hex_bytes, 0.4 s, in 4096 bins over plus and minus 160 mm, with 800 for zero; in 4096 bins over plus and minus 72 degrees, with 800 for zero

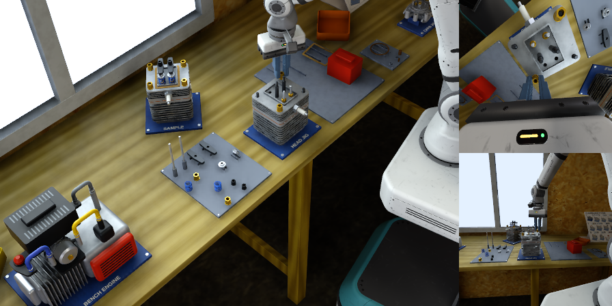R 68 1097 1271, 0 100 0, -95 0 -31, 12. Base. Camera 1247, -4 74 67, 100 6 0

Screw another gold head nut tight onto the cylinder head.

8008008007FE7FDDA2EFA800800800
